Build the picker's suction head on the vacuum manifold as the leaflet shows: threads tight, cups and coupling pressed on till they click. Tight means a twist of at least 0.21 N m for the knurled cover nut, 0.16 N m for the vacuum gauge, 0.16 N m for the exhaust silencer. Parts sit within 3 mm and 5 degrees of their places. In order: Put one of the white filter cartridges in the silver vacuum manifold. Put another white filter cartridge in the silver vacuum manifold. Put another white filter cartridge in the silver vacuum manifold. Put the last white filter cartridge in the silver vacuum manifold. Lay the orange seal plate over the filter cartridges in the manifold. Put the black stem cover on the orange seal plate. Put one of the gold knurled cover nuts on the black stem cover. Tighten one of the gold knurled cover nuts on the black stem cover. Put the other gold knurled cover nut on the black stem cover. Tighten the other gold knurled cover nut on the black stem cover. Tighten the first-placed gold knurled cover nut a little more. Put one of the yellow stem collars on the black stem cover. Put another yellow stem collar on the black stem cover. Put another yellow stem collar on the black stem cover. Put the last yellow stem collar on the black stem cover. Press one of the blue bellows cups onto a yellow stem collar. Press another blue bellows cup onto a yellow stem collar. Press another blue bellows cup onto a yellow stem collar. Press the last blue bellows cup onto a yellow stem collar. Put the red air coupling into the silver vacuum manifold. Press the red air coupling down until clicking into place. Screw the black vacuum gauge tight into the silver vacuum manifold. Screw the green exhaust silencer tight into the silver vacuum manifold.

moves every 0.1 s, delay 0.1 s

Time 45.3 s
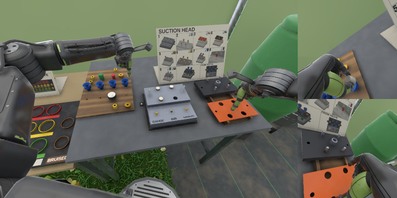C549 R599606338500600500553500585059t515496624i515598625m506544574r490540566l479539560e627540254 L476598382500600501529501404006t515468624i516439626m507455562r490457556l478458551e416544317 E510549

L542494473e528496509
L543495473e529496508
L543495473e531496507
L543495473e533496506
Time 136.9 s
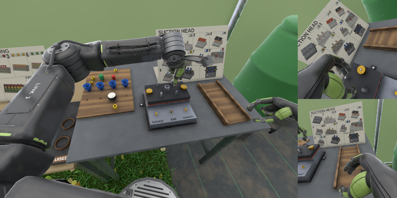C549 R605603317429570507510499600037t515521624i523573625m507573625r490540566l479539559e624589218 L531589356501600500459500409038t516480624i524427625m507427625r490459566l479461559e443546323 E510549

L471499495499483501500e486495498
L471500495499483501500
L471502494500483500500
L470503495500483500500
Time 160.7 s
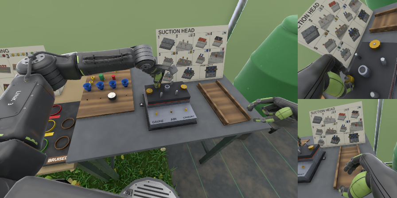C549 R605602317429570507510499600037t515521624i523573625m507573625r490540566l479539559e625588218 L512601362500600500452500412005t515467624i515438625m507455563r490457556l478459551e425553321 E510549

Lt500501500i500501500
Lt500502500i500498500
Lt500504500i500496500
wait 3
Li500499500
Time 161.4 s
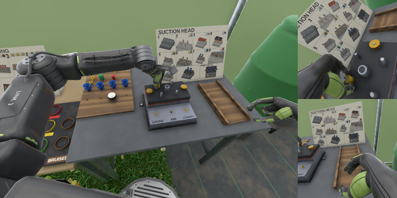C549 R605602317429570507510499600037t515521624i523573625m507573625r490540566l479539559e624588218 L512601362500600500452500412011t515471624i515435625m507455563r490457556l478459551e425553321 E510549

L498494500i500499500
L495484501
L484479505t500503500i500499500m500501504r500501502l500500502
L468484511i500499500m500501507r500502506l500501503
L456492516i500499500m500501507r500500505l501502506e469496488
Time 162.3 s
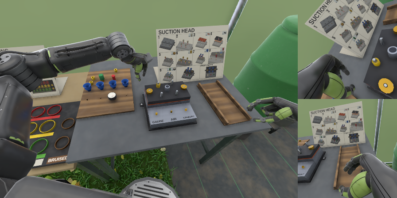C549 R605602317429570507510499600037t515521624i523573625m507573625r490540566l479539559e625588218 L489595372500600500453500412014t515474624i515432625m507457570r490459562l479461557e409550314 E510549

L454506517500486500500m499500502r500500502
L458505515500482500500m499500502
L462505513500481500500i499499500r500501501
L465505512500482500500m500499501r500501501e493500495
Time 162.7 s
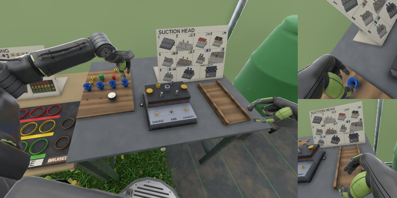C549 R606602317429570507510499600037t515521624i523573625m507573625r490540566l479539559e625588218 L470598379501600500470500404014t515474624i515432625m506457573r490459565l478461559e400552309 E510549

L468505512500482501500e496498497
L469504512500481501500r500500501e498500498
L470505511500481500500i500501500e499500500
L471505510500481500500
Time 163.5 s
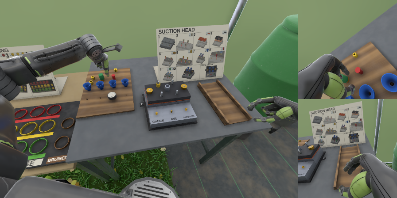C549 R606602317429570507510499600037t515521624i523573625m507573625r490540566l479539559e625588218 L442602390500600500527500404015t515474624i515431625m506456574r490460566l478461559e398553307 E510549

L466507512500482500500
L463507513500482501500
L461507515501483501500e507502505
L465507513501488500500e505499504
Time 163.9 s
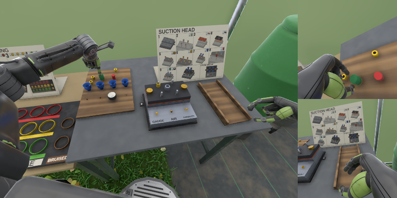C549 R606602317429570507510499600037t515521624i523573625m507573625r490540566l479539559e625588218 L427605396501600499552499415015t515474624i515431625m506456574r490460566l478461559e400554308 E510549

L472505510500493500500e504501502
L481503505
L492500502
hold
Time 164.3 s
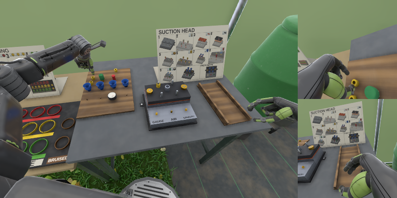C549 R606602317429570507510499600037t515521624i523573625m507573625r490540566l479539559e625588217 L415609401501600499563499422015t515474624i515431625m506456574r490460566l478461559e402555309 E510549

hold
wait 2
L500499499
hold
hold
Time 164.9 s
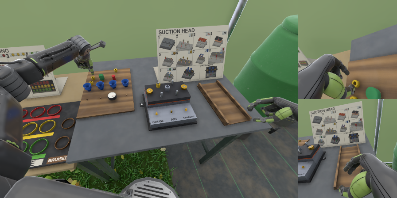C549 R606602317429570507510499600037t515521624i523573625m507573625r490540566l479539559e625588218 L415609401501600500562499422015t515474624i515431625m506456574r490460566l478461559e402556309 E510549

L500509497
L499518495501499500500
L498520496
L499516499
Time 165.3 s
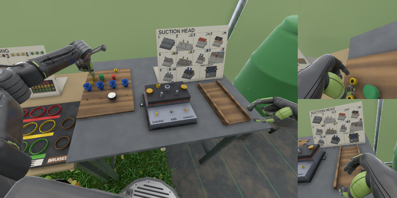C549 R606602317429570507510499600037t515521624i523573625m507573625r490540566l479539559e625588218 L415614400500600500563500422015t515474624i515431625m506456574r490460566l478461559e401557309 E510549

L499512499500499501500
L500509499
hold
hold
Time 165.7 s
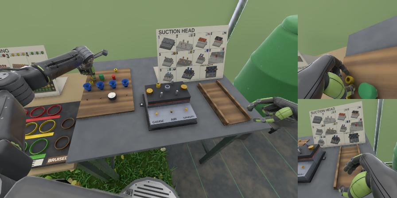C549 R606602317429570507510499600037t515521624i523573625m507573625r490540566l479539559e625588218 L414620400500600500564500423015t515474624i515431625m506456574r490460566l478461559e402560309 E510549

hold
Lt500496500i500504500
hold
Li500504500
Lt500497500i500504500
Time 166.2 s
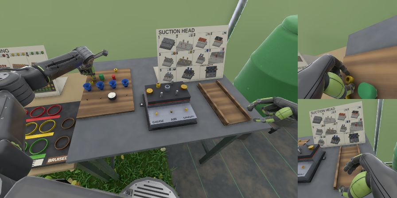C549 R606602317429570507510499600037t515521624i523573625m507573625r490540566l479539559e625588218 L414620400500600500564500423010t515471624i515435625m506456574r490460566l478461559e402560309 E510549

Li500504500
Lt500497500i500504500
Lt500497500i501505500
Lt500498499i500503499
Lt501492498i502509497m500500498r500500498l501500498
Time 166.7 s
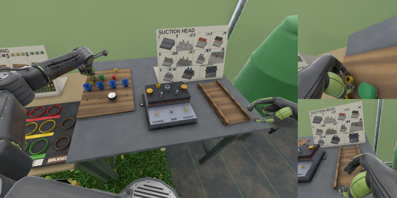C549 R606602317429570507510499600037t515521624i523573625m507573625r490540566l479539559e625588218 L414619400500600500564501423006t515469624i515438626m506456574r490460566l478461559e402560309 E510549

Lt501486496i502514495m500500497r500500497
L500494499t501485495m500500497r500500497l501500497
L501485498t501485495i502514495m500500497r500500497
L507475495m500500497r500500497l501500498
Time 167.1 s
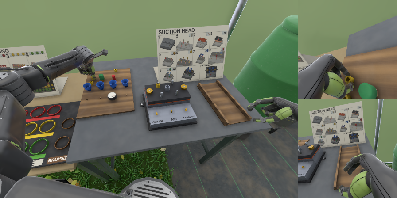C549 R606602317429570507510499600037t515521624i523573625m507573625r490540566l479539559e625588218 L414618400500600500564500423005t515467624i516440625m506456571r490460563l479460557e402560309 E510549

L516468490500501500500m500500497r500500497l500500498e495485497
L526465486500502500500m500500497r500500497l500500498e497484499
L534468481500503500500e498486500
L540472478500503499500m500500497r500499497l500499498
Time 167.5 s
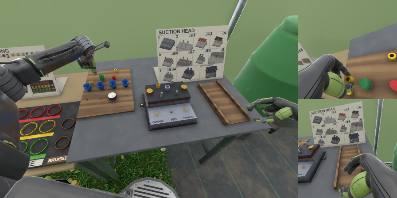C549 R606602317429570507510499600037t515521624i523573625m507573625r490540566l479539559e625589218 L423605395500600501562501422005t515467624i516440625m506456567r490460560l479460554e400555308 E510549

L541477476499503500500
L543479476499503500500t502486496m500500497l500499498
L545483476499504500500
L545484476499504499500m500499498r500499499l500499499e512493508
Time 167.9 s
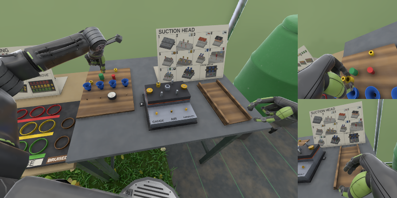C549 R606602317429570507510499600037t515521624i523573625m507573625r490540566l479539559e625588218 L441594385499600501558501419005t515467624i516440625m506456564r490459557l478459552e401550309 E510549

L546486475499504499500e516490510
L545488475500504500500
L545489474500504500500r499499499
L545489475499504500500
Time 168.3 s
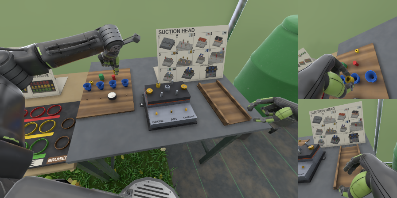C549 R606602317429570507510499600037t515521624i523573625m507573625r490540566l479539559e625588218 L462589374500600501553501415005t515467624i516440625m506455563r490458556l478458551e407547313 E510549

L546491475499504500500
L545493475500504500500e529494512
L545494474500504499500e530487510
L545495474500504499500e534477508
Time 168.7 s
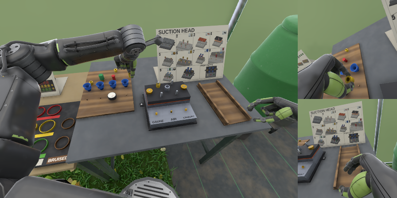C549 R606602317429570507510499600037t515521624i523573625m507573625r490540566l479539559e625588218 L482586363499600501548501412005t515467624i516440625m506455563r490458556l478458551e419545318 E510549

L546496474499504500500e536470505
L545498475499503500500e540475504
L545501475500502500500e542480502
L540504477500502500500e539485500
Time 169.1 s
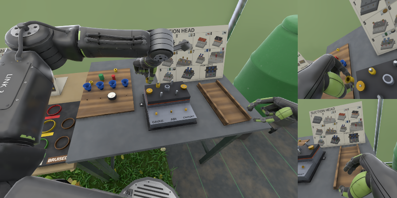C549 R605602317429570507510499600037t515521624i523573625m507573625r490540566l479539559e624588218 L503585352499600500543501410005t515467624i516440625m506455563r490458556l478458551e434535321 E510549

L532508481500502499500e532495500
L521511487e522506502
L509514494e512509502
L502511498
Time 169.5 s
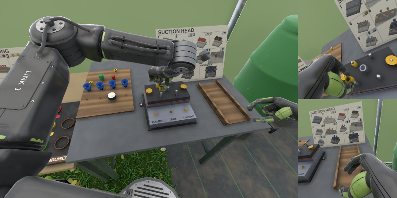C549 R605602317429570507510499600037t515521624i523573625m507573625r490540566l479539559e624588218 L515590345500600501542501409005t515467624i516440625m506455563r490458556l478458551e448532321 E510549

hold
hold
hold
hold
hold
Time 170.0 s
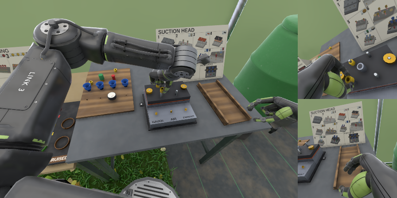C549 R605602317429570507510499600037t515521624i523573625m507573625r490540566l479539559e624588218 L516592345500600501541500409005t515467624i516440625m506455563r490458556l478458551e449533321 E510549

hold
L498499500
hold
L498499499
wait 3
L498500499
L498501499
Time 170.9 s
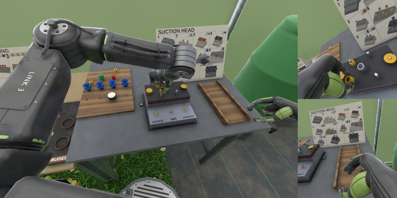C549 R605602317429570507510499600037t515521624i523573625m507573625r490540566l479539559e624588218 L515592345500600501542500409005t515467624i516440625m506455563r490458556l478458551e449533321 E510549

L498503499
L499504499
L499505499
L499505499
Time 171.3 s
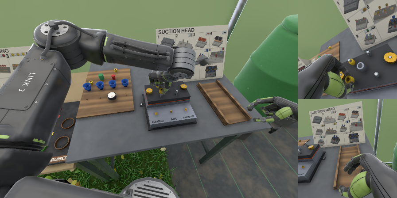C549 R605602317429570507510499600037t515521624i523573625m507573625r490540566l479539559e624588218 L515593345500600501542500409005t515467624i516440625m506455563r490458556l478458551e449534322 E510549

L499505499
L499504499
L499504499
L499505499
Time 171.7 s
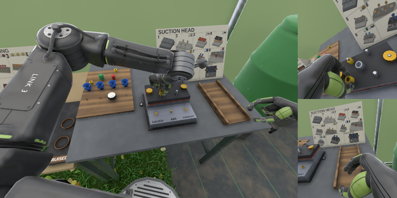C549 R605602317429570507510499600037t515521624i523573625m507573625r490540566l479539559e624588218 L515596345500600501542500409005t515467624i516440625m506455563r490458556l478458551e449536322 E510549

L499505499
L499504499
L499504499
L499505499
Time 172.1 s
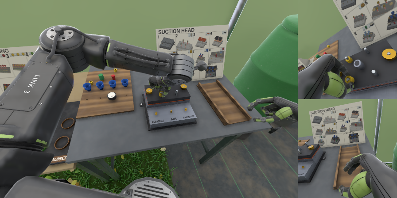C549 R605602317429570507510499600037t515521624i523573625m507573625r490540566l479539559e624588218 L515598345500600501542500409005t515467624i516440625m506455563r490458556l478458551e449537322 E510549

L499505499
L498504499
hold
hold
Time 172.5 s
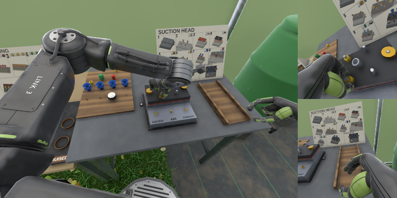C549 R605602317429570507510499600037t515521624i523573625m507573625r490540566l479539559e624588218 L515600345500600501541501409005t516467624i516440625m506455563r490458556l478458551e449538322 E510549

L499500500t501489497i502511497r500499500
Lt500496499i500504499r500499500
Lt500501500i500499500r500501500
Lt500503500i500497500r500501500
Lt500504500i500496500
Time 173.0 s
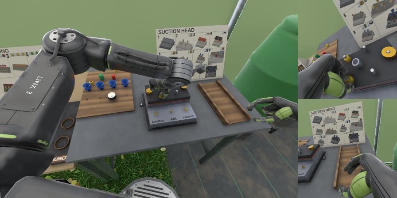C549 R605602317429570507510499600037t515521624i523573625m507573625r490540566l479539559e624588218 L515600345500600501542501409007t515468624i515439625m506455563r490457556l478458551e449538323 E510549

hold
Li499497500m500500502r500501502l500501501
Lt500502500m500502506r500503503l500500503
L499497499m500501504r500501506l500501503
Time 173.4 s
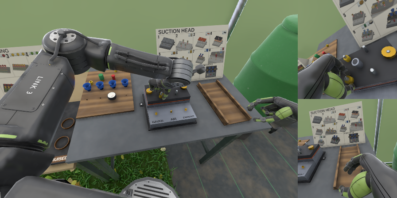C549 R605602317429570507510499600037t515521624i523573625m507573625r490540566l479539559e624588218 L515601345500600500542500409012t515472624i515435625m506455563r490459557l478459551e449539322 E510549

L498488499i500499500m500501507r500500504l501502506
L496478500t500502500i500499500r500500503
L486471505500498500500m500500505r500500502l500500503
L473471510500495500500r500500502l500500502e479483496
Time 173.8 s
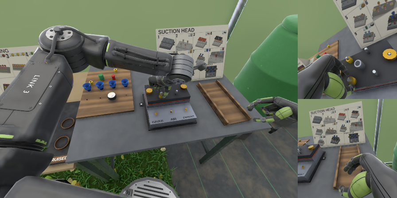C549 R605602317429570507510499600037t515521624i523573625m507573625r490540566l479539559e624588218 L515596345500600501541501409014t515474624i515432625m507457571r490460562l478461557e448536322 E510549

L462479515500493500500m500500502r500500502e471488496
L455489518500492500500r500500502e467496496
L452496520500491500500r500500502e466499495
L452500520500490500500
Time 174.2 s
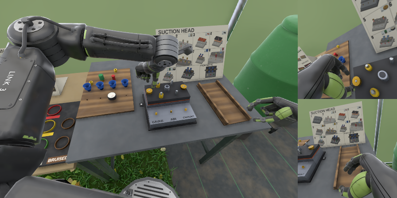C549 R605602317429570507510499600037t515521624i523573625m507573625r490540566l479539559e624588218 L500587352500600501550500414015t515475624i515432625m507457574r490460565l478461559e436532320 E510549

L452503519500488500500l501500500
L453507519500488500500
L453508519500487501500e475507493
L452509519500487501500e479505493
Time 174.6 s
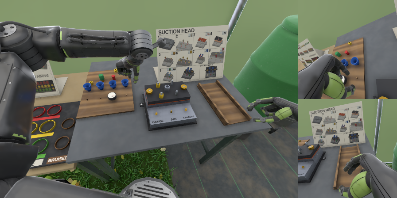C549 R605603317429570507510499600037t515521624i523573625m507573625r490540566l479539559e624589218 L479589361500600500564500423016t515475624i515432625m507457574r490460566l479461559e422534318 E510549

L452510519500487500500e478506492
L452510519500487500500e481508493
L453511519501487500500e484509494
L454512519501487500500e487509495
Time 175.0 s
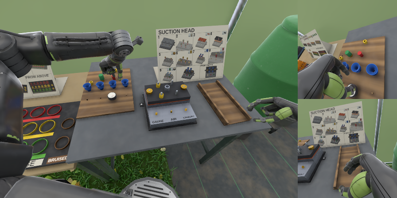C549 R606602317429570507510499600037t515521624i523573625m507573625r490540566l479539559e625588218 L459594369500600500578500437016t515475624i515432625m507457574r490460566l479461559e412537314 E510549

L454513519500488500500e488509495
L454514518500489500500e490509496
L454514518501490500500e492509497
L454514518501491501500e494510498
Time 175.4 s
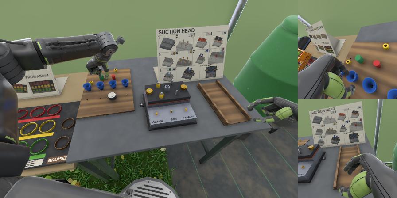C549 R606602317429570507510499600037t515521624i523573625m507573625r490540566l479539559e625588218 L439600378500600500588499453016t515475624i515432625m507457574r490460566l479461559e407541312 E510549

L456513517500492501500e497508499
L462512516501494500500
L471510512501497500500
L478506508
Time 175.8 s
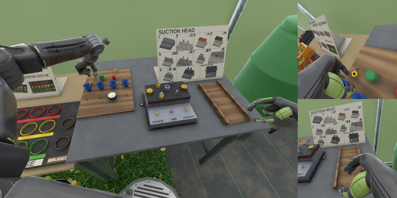C549 R606602317429570507510499600037t515521624i523573625m507573625r490540566l479539559e625588218 L420606386500600500593500464016t515475624i515432625m507457574r490460566l479461559e405544311 E510549

L488502504
hold
hold
L500499499500499500500
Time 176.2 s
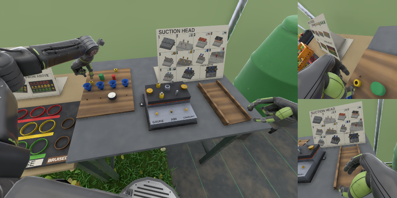C549 R606602317429570507510499600037t515521624i523573625m507573625r490540566l479539559e625588218 L414608389500600500593500464016t515475624i515432625m507457574r490460566l479461559e404546311 E510549

L500499499
hold
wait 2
L500499499
L501499499
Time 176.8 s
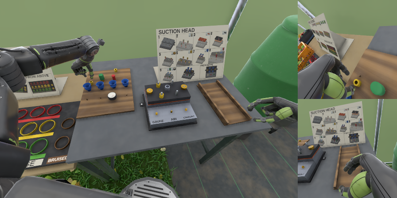C549 R606602317429570507510499600037t515521624i523573625m507573625r490540566l479539559e625588218 L414608389500600500594500465016t515475624i515432625m507457574r490460566l479461559e405546311 E510549

hold
hold
hold
L499510499
L498520499
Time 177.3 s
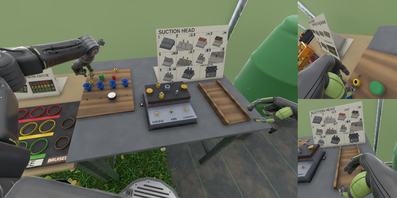C549 R606602317429570507510499600037t515521624i523573625m507573625r490540566l479539559e625588218 L415608389500600500594500465016t515475624i515432625m507457574r490460566l479461559e405546311 E510549

L499521499
L500517499
L500513499
L499509499
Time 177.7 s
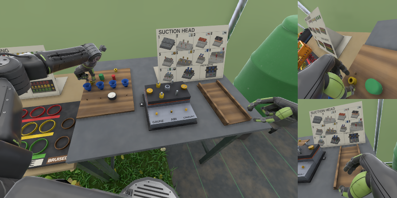C549 R606602317429570507510499600037t515521624i523573625m507573625r490540566l479539559e625588218 L415617389500600500594500465016t515475624i515432625m507457574r490460566l479461559e406550312 E510549

L499504499
hold
hold
Lt500496500i500505500
hold
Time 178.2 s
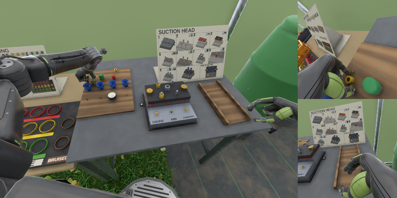C549 R606602317429570507510499600037t515521624i523573625m507573625r490540566l479539559e625588218 L414619389500600500594500465016t515475624i515432625m507457574r490460566l479461559e406552312 E510549

Lt500496500i501505500
Lt500497500i501506500
Lt500497500
Lt500497500i500506500
